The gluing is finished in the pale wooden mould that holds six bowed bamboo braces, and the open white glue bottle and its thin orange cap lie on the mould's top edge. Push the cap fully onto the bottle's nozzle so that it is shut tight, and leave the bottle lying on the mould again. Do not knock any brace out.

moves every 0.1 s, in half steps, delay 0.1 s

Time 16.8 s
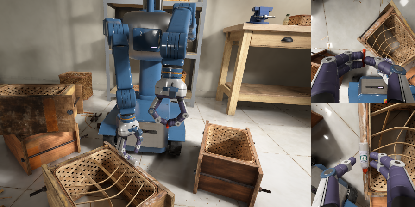C519 R479612415509600498428505430032t500475646i512524647m488524647e456495473 L511562381499600491400500508002t500511630i512492631m488492630e527473463

hold
hold
hold
hold
R499494504
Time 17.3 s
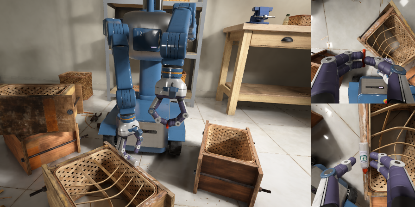C519 R479612415509600498429505430032t500475646i512524647m488524647e456495473 L511562381499600491400500508002t500511630i512492631m488492630e527473463

hold
hold
hold
R499510504
R499522504
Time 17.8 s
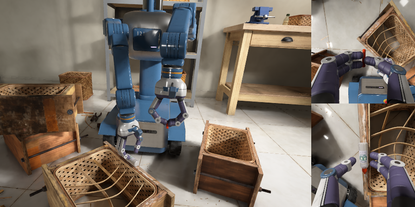C519 R478612415509600498429505430032t500475646i512524647m488524647e456495473 L511562381499600491400500508002t500511630i512492631m488492630e527473463

R498528506
R497522508
R499514508498498499500
R499506508t500505500i500495500m500495500
hold
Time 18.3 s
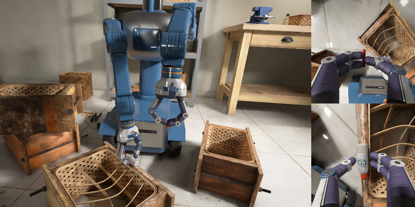C519 R478619415509600498429505430032t500475646i512524647m488524647e455504474 L511562381499600491400500508002t500511630i512492631m488492630e527473463

Rt500505500i500495500m500495500
R501490509t500505500i500494500m500494500
R502488507t500505500i500494500m500495500
R500482506t500501500i500499500m500499500
R500476506t500504498i500497498m500497498
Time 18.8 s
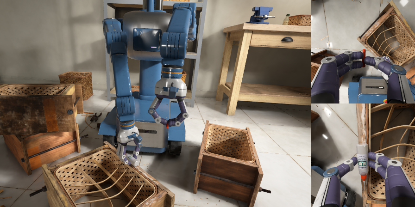C519 R478619415510600497429505430022t500479646i512518647m488518647e455504474 L511562381499600491400500508002t500511630i512492631m488492630e527473463

R500472506t500508497i500495498m500495498
R500472506
R500472506i500494498
R500476506m500494498
R500482506
